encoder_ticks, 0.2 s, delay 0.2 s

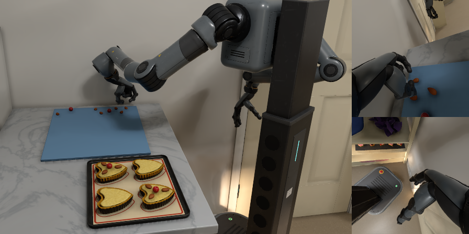R joints -55 11 -25 135 1 -75 1, 152 -183 782, -54 4 -84, 83 20 -52, 96, tips 17 -13 122, 29 106 123, 6 107 125, -18 107 121. L joints 31 38 -26 79 82 -83 -73, 564 212 859, -1 0 -100, 6 100 0, 11, tips 17 -27 107, 26 -65 109, 6 -43 74, -13 -41 66. Torso joints 728. Base. Camera -615 1225 1432, 60 -70 -38, -75 -66 4
1424,2172,1761,3588,2061,1190,2059,96,17,-13,122,29,106,123,6,107,125,-18,107,121,2396,2477,1758,2946,2978,1105,1214,11,17,-27,107,26,-65,109,6,-43,74,-13,-41,66,728,0,0,2048

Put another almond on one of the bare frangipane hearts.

1424,2172,1762,3588,2061,1190,2059,96,17,-13,122,29,106,124,6,107,125,-18,107,121,2394,2470,1753,2928,2973,1115,1199,11,18,-27,107,26,-65,109,6,-43,75,-13,-41,67,728,0,0,2048
